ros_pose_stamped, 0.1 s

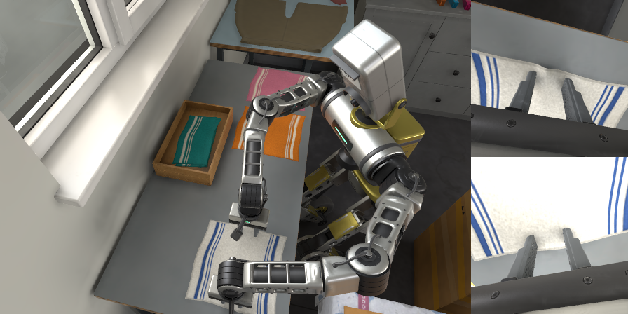R 452 131 14, 0 0 -100, 86 -51 0, 38. L 560 316 14, 0 0 -100, 87 -50 0, 37. Base. Camera 614 530 931, -18 -59 -78, -96 29 0
right_pose: {position: {x: 0.4523, y: 0.1310, z: 0.0136}, orientation: {x: -0.868, y: -0.497, z: -0.002, w: 0.001}}
right_gripper: {position: 0.0376}
left_pose: {position: {x: 0.5598, y: 0.3157, z: 0.0135}, orientation: {x: 0.866, y: 0.500, z: 0.002, w: 0.001}}
left_gripper: {position: 0.0374}
base: {forward: 0.0000, left: 0.0000, turn_left: 0.000}

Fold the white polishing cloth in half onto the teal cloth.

right_pose: {position: {x: 0.4530, y: 0.1308, z: 0.0096}, orientation: {x: -0.867, y: -0.498, z: 0.001, w: -0.002}}
right_gripper: {position: 0.0371}
left_pose: {position: {x: 0.5599, y: 0.3156, z: 0.0075}, orientation: {x: 0.866, y: 0.500, z: 0.002, w: 0.000}}
left_gripper: {position: 0.0367}
